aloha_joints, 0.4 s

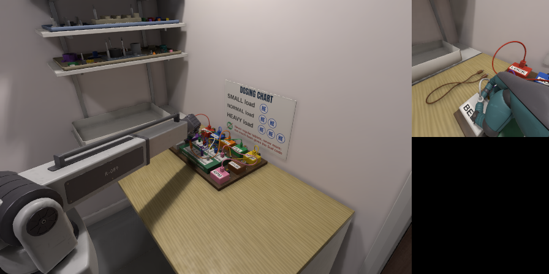R joints -19 80 240 42 -53 -6, 750 394 62, -33 53 -78, 91 39 -13, 0, tips 18 36 104, 19 58 104, 7 32 70, -7 29 63, -17 31 55. Torso joints 702. Base. Camera 99 -517 693, 60 63 -49, 72 -70 -3
[-0.333, 1.390, 0.240, 0.726, -0.927, -0.107, 0.00, 0.018, 0.036, 0.104, 0.019, 0.058, 0.104, 0.007, 0.032, 0.070, -0.007, 0.029, 0.063, -0.017, 0.031, 0.055, 0.702, 0.000, 0.000, 0.000]

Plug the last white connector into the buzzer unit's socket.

[-0.333, 1.372, 0.242, 0.733, -0.916, -0.120, 0.00, 0.023, 0.066, 0.079, 0.026, 0.032, 0.078, 0.007, 0.032, 0.070, -0.008, 0.029, 0.063, -0.017, 0.031, 0.057, 0.702, 0.000, 0.000, 0.000]
